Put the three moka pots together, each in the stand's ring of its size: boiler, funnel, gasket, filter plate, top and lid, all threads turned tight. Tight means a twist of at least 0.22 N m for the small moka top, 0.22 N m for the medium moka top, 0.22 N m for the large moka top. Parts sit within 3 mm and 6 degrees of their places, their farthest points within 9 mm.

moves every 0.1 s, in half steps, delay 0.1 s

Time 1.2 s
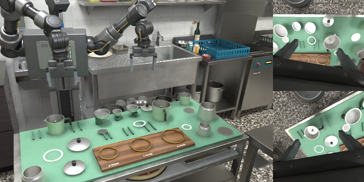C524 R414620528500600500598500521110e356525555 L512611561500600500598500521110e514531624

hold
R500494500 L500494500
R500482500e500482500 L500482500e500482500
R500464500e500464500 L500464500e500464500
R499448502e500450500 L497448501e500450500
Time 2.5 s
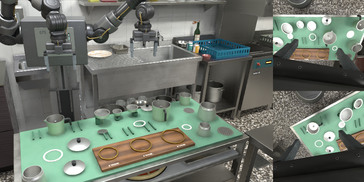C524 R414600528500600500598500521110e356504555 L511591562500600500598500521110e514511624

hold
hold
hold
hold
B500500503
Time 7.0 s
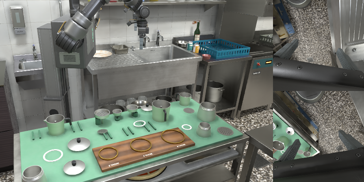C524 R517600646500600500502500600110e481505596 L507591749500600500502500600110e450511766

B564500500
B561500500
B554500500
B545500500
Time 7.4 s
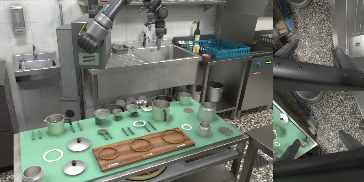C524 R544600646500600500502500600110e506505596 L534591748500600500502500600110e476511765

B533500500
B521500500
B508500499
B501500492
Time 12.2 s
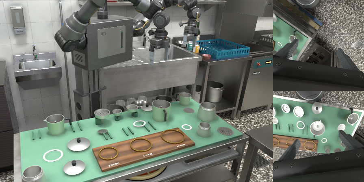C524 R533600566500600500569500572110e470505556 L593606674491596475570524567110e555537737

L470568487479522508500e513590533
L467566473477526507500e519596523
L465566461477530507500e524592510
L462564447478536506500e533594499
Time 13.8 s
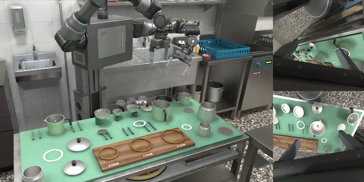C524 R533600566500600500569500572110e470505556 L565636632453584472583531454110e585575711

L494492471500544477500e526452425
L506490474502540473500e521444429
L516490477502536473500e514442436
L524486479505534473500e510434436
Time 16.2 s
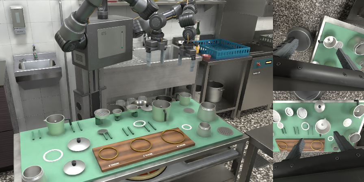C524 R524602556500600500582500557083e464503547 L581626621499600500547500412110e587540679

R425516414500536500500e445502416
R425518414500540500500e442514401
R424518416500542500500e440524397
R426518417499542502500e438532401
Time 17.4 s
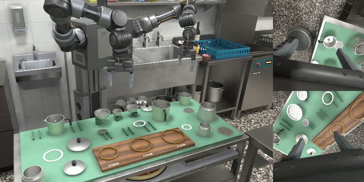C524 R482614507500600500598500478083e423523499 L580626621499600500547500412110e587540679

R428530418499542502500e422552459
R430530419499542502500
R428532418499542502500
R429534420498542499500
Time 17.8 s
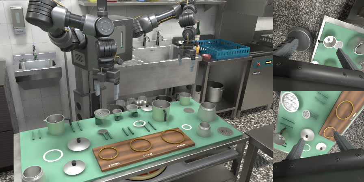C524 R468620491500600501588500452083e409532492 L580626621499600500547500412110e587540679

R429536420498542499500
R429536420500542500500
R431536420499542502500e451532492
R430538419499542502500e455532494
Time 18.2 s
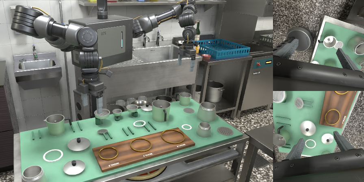C524 R454627476500600501570500429083e397541489 L580626621499600500547500412110e587540679

R431538420497542501500e458532496
R430542422500542500500e461536495
R432540423500540500500e466540494
R432542423499540502500e470550492
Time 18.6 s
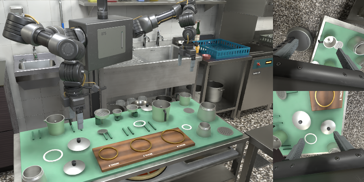C524 R441635460500600501548501412083e389547488 L580626621499600500547500412110e587540679

R430544422497542501500e479544492
R433544421497544501500e485540494
R433544421498542499500e493542491
R434544424500542500500e503544490
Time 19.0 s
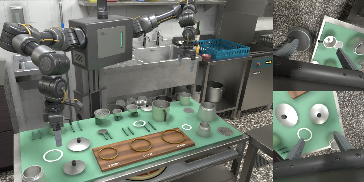C524 R427644445500600500521500402083e386556486 L580626621499600500547500412110e587540679

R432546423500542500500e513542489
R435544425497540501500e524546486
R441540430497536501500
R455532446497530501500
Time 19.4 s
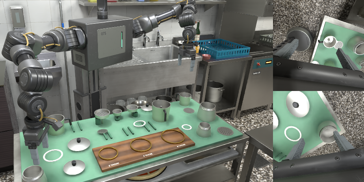C524 R414652431500600501494501400083e390565484 L580626621500600500547500412110e587540679

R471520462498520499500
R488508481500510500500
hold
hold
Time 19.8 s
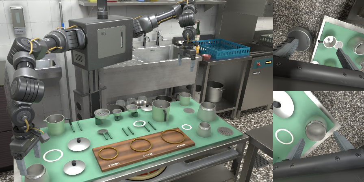C524 R410655426500600501485501401083e395568483 L580626621499600500547500412110e587540679

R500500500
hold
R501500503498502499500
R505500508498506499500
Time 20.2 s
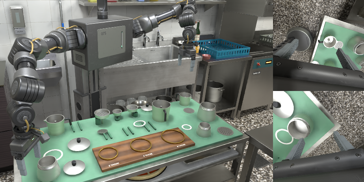C524 R410655426500600500485500401083e394568483 L580626621499600500547500412110e587540679

R510498515500514500500
R515498525499524502500
R520498533500532500500
R523498537500536500500
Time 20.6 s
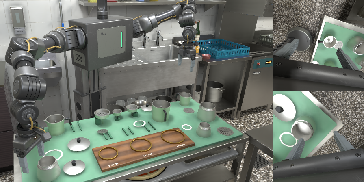C524 R413655430500600499471499404083e389567484 L580626621499600500547500412110e587540679

R521500536500536500500
R521502536500536500500
R517504531500530500500
R515502523500522500500
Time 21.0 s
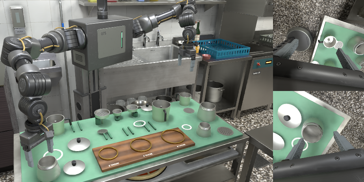C524 R417655437500600499449499414083e385568485 L580626621499600500547500412110e587540679

R509502512500512500500
hold
hold
hold
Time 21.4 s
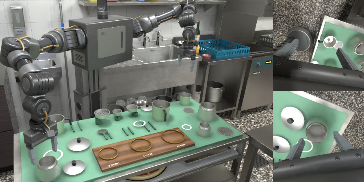C524 R418656438500600499445499417083e384568485 L580626621499600500547500412110e587540679

R500510504
R502520508501500498500
R504534509
R505540508
R502534504
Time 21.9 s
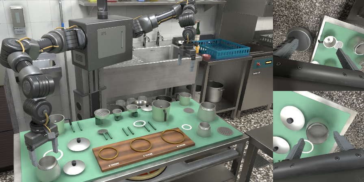C524 R419660439500600500445500417083e384571485 L580626621499600500547500412110e587540679

R502520501
hold
R502502501
hold
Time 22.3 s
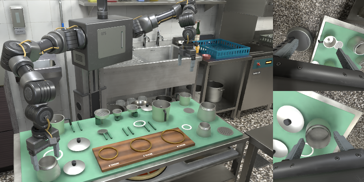C524 R419664440500600500445500417083e384572485 L580626621499600500547500412110e587540679

R500500500500500500472
hold
hold
hold
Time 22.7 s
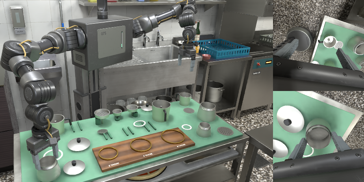C524 R419664440500600500445500417067e384572485 L580626621499600500547500412110e587540679

hold
hold
R500494500500502500500 L495500497501502498473
R499482502 L484502488501508498500
R509462505500508500500 L463508471500514500500
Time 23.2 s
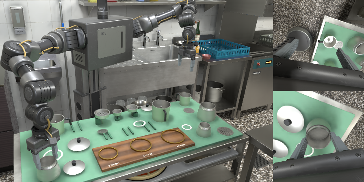C524 R419663440500600500444500417066e384571485 L579626620500600500546500411098e587539678

R523442512500514500500 L440512455500522500500
R547434523500522500500 L422518442500530500500
R572442536502526501500e528464496 L413520435500534500500e490488399
R595458544502528501500e545464492 L406524431499536502500e484492390
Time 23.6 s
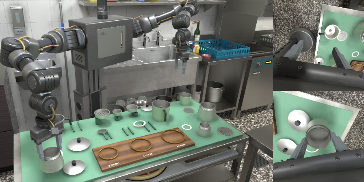C524 R427652444500600500434500425066e385566485 L566629610500600501529500404083e587538663

R607472552502526501500e557470490 L407524429499536502500e478496385
R612482555500526500500e563476491 L408528432499536502500e473504384
R612486557500526500500e570476492 L409528430500536500500
R611490556501526498500e576482494 L408530432500536500500
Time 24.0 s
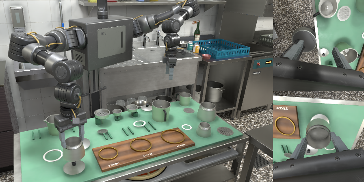C524 R448648454500600500422500438066e398561483 L548634596500600501505501400083e581538640

R609492555501526498500e579488496 L410532433500536500500
R610496554500526500500e587494498 L410536433499536502500
R612498555500526500500e596490503 L411540434499534502500
R612502555500526500500e597488509 L413540435497534501500
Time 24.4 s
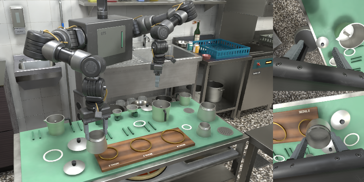C524 R469647464500600500412500453066e415559483 L531641583500600501481501402083e571542617

R614506556501526498500e601492513 L412542436498536499500
R611508556500528500500 L412544436500536500500
R609510555500526500500 L412546436500536500500
R607512554500526500500 L415546436499534502500
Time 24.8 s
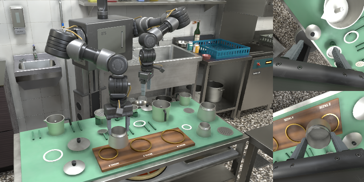C524 R491649475500600500405500469066e435559486 L514650570501600501458501409083e557549599

R605516551501524498500 L419546440497534501500
R590516544498522499500 L435540450497528501500
R562512532498516499500 L453528465498520499500
R537506520500510500500 L473516479500512500500
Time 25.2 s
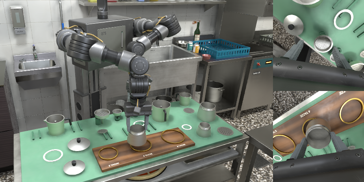C524 R508652483500600500401500483066e451563492 L500657560501600500442501419083e544557589

hold
hold
hold
hold
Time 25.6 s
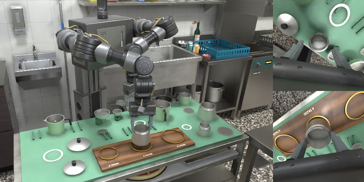C524 R510653484500600500401500485066e453564493 L499658559500600501440501420083e542557588

R499498502
hold
R499502502498508499500 L499502502
R500510500498520499500 L497506501
R502520501500530500500 L497512501
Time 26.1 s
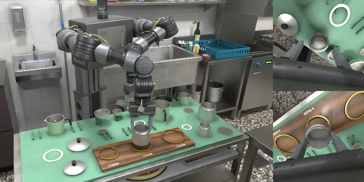C524 R510653484500600500401500488066e453564492 L499659559500600500440501420083e542558588

R502528501500534500500 L500516500
R502530501500536500500 L500520500
R500526500500536500500e503516499 L500522500497498501500
R500516500500536500500e505500503 L500520500
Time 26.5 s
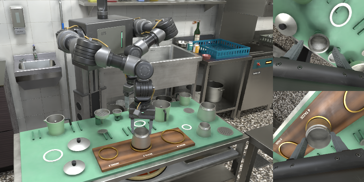C524 R510658484500600500401500511066e453569492 L499662559500600500440501420083e542561587

R499508502500536500500e503496502 L499516502
R499504502500536500500e500504500 L499510502
R500504500500536500500 L500506500
R498504499500530500500
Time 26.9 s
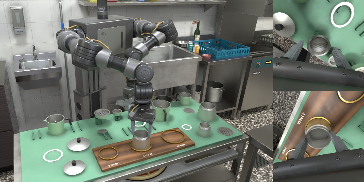C524 R510660484500600500406500535066e454569492 L499665559500600499440499420083e542563587

hold
hold
hold
R499504502500500500513 L500500500500500500478
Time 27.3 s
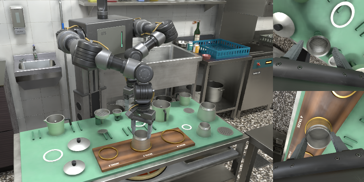C524 R510660484500600500410500545066e454570492 L499665559500600499440499420083e542563587

hold
hold
hold
hold
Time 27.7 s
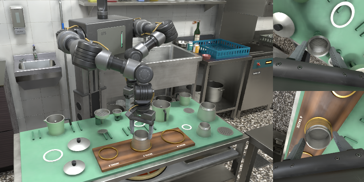C524 R510661484500600500411500545079e453570492 L499665559500600499440500420066e542563587

hold
L499496502500500500494
L499488502
L500476500e498474503
L502460501
L507444500500496500500
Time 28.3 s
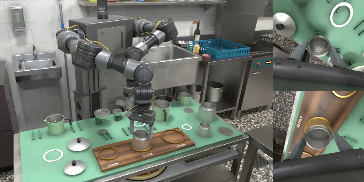C524 R510661484500600500410500545079e453570492 L499661559500600499440500420066e542559587

L518430497502492501500
R501494503 L536422491502486501500
R501486503 L558418485500480500500
R492470514e486468496 L577428480500476500500
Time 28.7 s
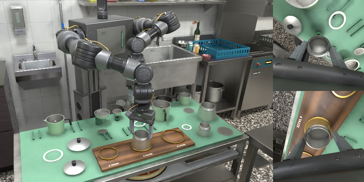C524 R510660485500600500410500545079e453570492 L505647557500600500447500415066e547549593

R476456532e476452493 L592442478500476500500
R463452559500500500460e462446489 L600462476500476500500
R452462585500500500460e461446491 L609480474500476500500
R453478607500500500460e474462496 L612494471501476498500
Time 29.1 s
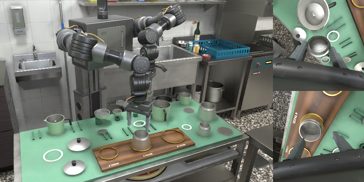C524 R504652494501600499411501545070e447560490 L524638553500600500462500407066e555544600

R463488618502500501460e496478502 L615498471500476500500
R480496623502500501464e520494509 L615500471498476499500
R495502627e543502518 L617500472498476499500
R506508631e563506531 L617502472499476497500
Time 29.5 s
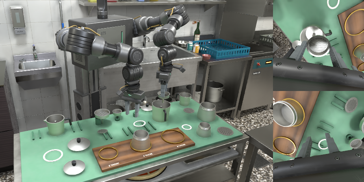C524 R499650517501600499411501545025e449557492 L546638547500600500477500403066e560546603

R511510630 L615502471501476498500
R517514624 L610506472500478500500
R521514617 L604508473498478499500
R520512600 L588508478498482499500
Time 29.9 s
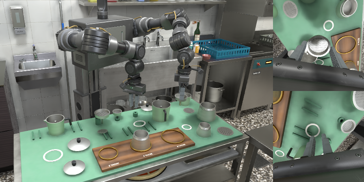C524 R502653542500600499411501545019e465560501 L568639541499600500493500400066e560551601

R516508575 L563508484499488497500
R508504545 L537504489499494497500
R501502517
R498500503 L499500497500498500500
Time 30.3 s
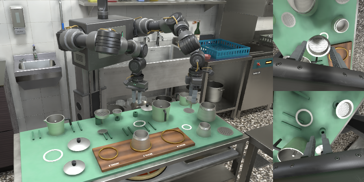C524 R504654552500600500411500545019e473561507 L577640539500600499499499400066e558555598

hold
L500500500
hold
hold
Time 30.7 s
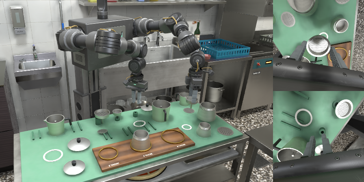C524 R504654552500600500411500545019e472561506 L577640539500600500499500400066e557555598

B500500499
B500500492
B500500479
L497498498 B500500463
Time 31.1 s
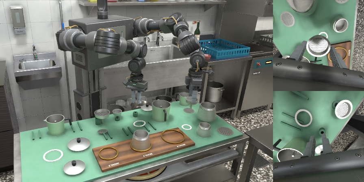C524 R502654551500600500412500547019e469561506 L575640536500600499497499400066e557555595

B500500450
R495500497 B500500438
R495500497 L495500497 B500500430
L497500498 B500500425
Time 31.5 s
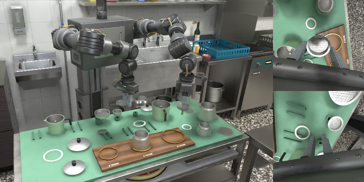C524 R487654542500600500421500561019e447561503 L556640515500600500480500402066e548555577

B500500423
B500500425
B500500430
B500500438
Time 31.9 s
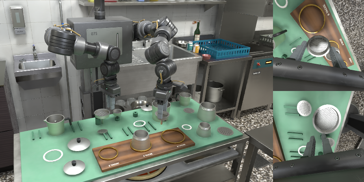C524 R466654534500600500435500576019e419561505 L527640493500600500460500408066e533555555

B500500448
L503498502 B500500462
B500500477
hold
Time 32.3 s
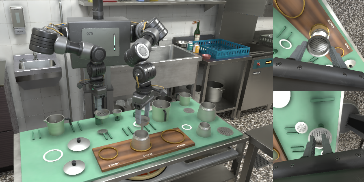C524 R453654532501600500445501583019e403561508 L509640484500600500449500414066e522555545

R506498501 L508500502
hold
hold
hold
